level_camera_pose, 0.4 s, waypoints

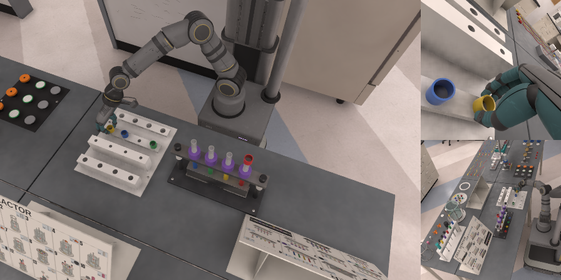R -361 956 602, 0 100 0, -72 0 -69, 18, tips 13 23 104, 20 54 105, 5 54 105. Base. Camera 990, 2 86 50, 100 -2 0
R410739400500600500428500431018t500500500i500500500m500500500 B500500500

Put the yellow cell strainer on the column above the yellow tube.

R414724398500600500430500429003t501508498i499496499m500496499
